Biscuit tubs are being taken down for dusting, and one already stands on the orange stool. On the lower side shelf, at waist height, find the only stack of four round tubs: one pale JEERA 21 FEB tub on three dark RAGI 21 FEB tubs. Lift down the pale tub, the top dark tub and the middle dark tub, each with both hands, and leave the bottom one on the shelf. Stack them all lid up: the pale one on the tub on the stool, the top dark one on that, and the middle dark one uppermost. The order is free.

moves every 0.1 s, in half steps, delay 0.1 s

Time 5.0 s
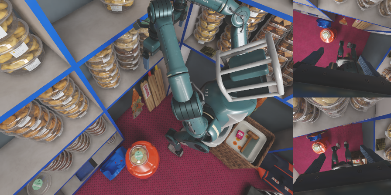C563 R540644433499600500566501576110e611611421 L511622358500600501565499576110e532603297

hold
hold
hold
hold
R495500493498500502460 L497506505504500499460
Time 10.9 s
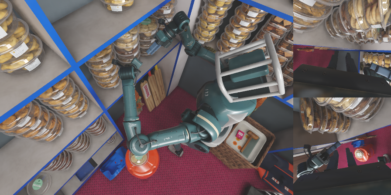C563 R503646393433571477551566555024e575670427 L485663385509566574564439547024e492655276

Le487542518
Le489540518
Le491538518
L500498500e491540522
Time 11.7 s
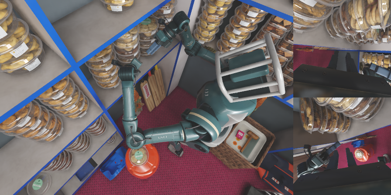C563 R503646393433571477551566555024e575670427 L485663385509566575563438547024e488673286

Le498542541
Le501546546
L498500500e504546552
Le507542556
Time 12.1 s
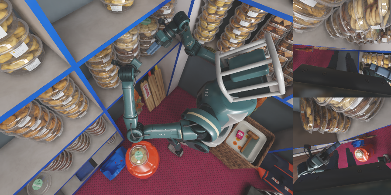C563 R503646393433571477551566555024e575670427 L485662385509566575563438547024e487683295

Le508536551
hold
hold
hold
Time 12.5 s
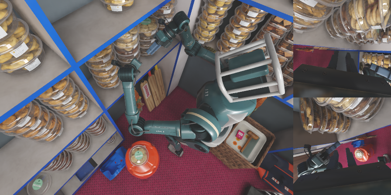C563 R503646393433571477551566555024e575670427 L485663385509566575564438547024e489690304

hold
R503500508498500502500 L503500506502498498500
R506500515497502505500e513506520 L506500511503498495500
R513498530495506509500e526510536 L509498521507498493500
R517496546494510513500e540514550 L511498531510496488500e507518521
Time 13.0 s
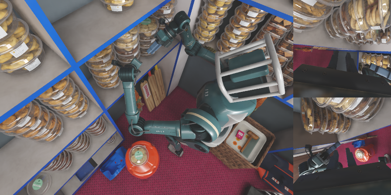C563 R504646394432569476550568554024e576671429 L485662386510565575562437546024e489690305

R524498561489512518500e550524561 L516498540514496484500
R529500572487514520500e553542555 L520496550517496481500e507516517
R530500578487514520500e549552543 L520494554519494479500e512526524
R528500575487514520500e546552533 L520494550519494481500e515530532
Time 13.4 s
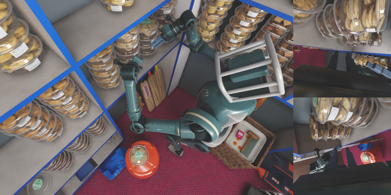C563 R509646407422558478545577544024e586677441 L489662395514556582553426541024e490694309

R522504565489512518500 L517496542516494483500e514528526
R518502550490510516500 L513496532512496486500
R511502533494508511500 L509498521509498491500
R505502519 L504498514505498495500
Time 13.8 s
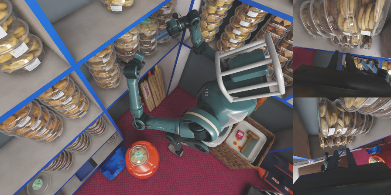C563 R514646422412544482537587533024e595687447 L493661404518544588541415534024e493700315

R502502510498502502500 L501498506
L500500502502500500500
R500500500
hold
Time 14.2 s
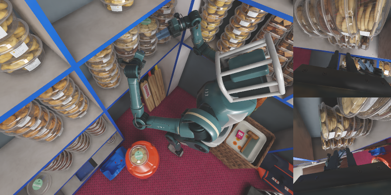C563 R515646424411542483535588530024e597689448 L493660406518541590538413532024e494701316

hold
Re481510485
Re465520469
R500500498e460520462
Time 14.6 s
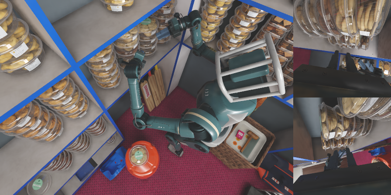C563 R515646424411542483535588531024e595690446 L493660406518540590539413531024e494701316

R500498500e462518461
Re471512470
hold
hold
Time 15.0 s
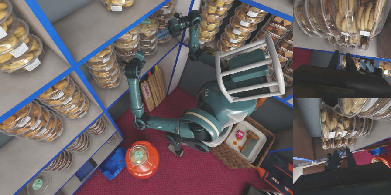C563 R515646424411542483535588531024e588694439 L493660406518540590538413531024e494701316

hold
R503500508500502502500 L503500504502500498500
R509502517499504504500 L504498512503498495500
R515502534495506509500 L507498521507498493500
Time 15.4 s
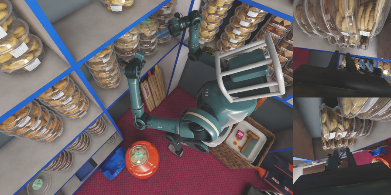C563 R516646425410541484535589530024e588694439 L493660407518539590537412531024e494701316

R522504549492508513500 L513496530510498488500
R526508565489512518500e529544506 L517494542514496484500
R528512579485514521500e533554501 L518494550517494481500
R527516585485516523500e538556498 L518494554521492479500
